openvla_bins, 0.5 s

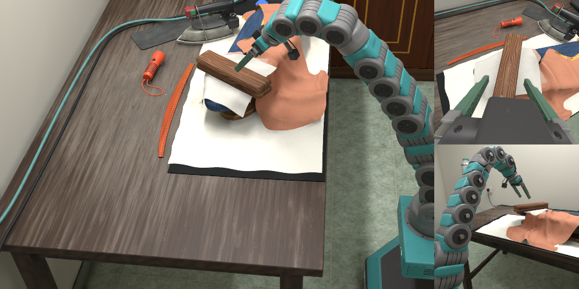R 90 -249 1839, -42 36 83, 62 -56 55, 80. Camera 2047, -7 -74 -67

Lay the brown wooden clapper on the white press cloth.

137 124 110 130 120 124 254
